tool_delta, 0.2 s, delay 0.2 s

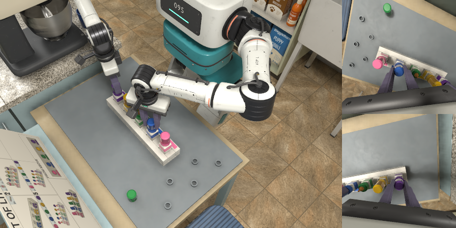R -200 887 744, 7 100 3, -36 0 93, 31. L -61 887 577, 2 100 8, -94 0 33, 31. Base. Camera 1019, 1 82 57, 100 -1 0

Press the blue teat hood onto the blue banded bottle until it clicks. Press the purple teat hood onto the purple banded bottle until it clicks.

R500500502500509500490 L499500502500509500469 B500500500
